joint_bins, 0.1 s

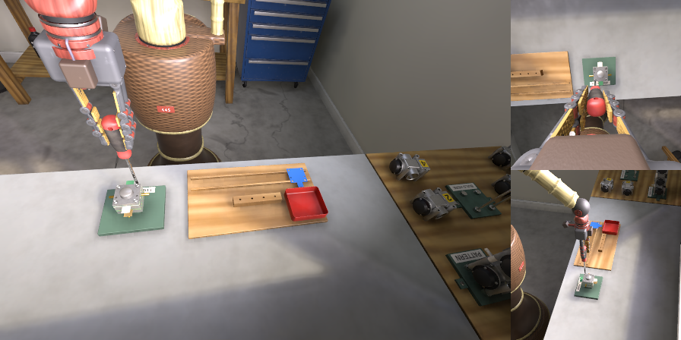R joints 1 10 27 93 -2 49 -3, 590 -12 256, 1 -2 -100, 6 -100 2, 31. Torso joints 263. Camera 952 172 601, -61 17 -77, 12 98 13

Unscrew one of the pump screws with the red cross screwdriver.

128 129 128 127 128 130 173 42 128
